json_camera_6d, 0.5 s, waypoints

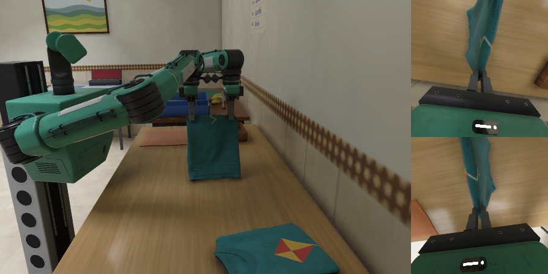R -51 -77 1160, 2 95 30, 4 30 -95, 8. L 96 -80 1163, 2 96 29, -4 -29 96, 8. Base. Camera 497, -2 -96 -29
{"right": {"position": [-0.051, -0.077, 1.160], "rotation": [0.999, -0.033, 0.037, 0.045, 0.296, -0.954], "gripper": 0.008}, "left": {"position": [0.096, -0.080, 1.163], "rotation": [-0.999, 0.027, -0.035, -0.041, -0.293, 0.955], "gripper": 0.008}, "base": [0.000, 0.000, 0.000]}

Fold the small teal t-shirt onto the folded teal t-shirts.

{"right": {"position": [-0.052, -0.117, 1.147], "rotation": [0.999, -0.032, 0.044, 0.051, 0.298, -0.953], "gripper": 0.007}, "left": {"position": [0.096, -0.120, 1.151], "rotation": [-0.999, 0.029, -0.037, -0.044, -0.288, 0.957], "gripper": 0.006}, "base": [0.000, 0.000, 0.000]}
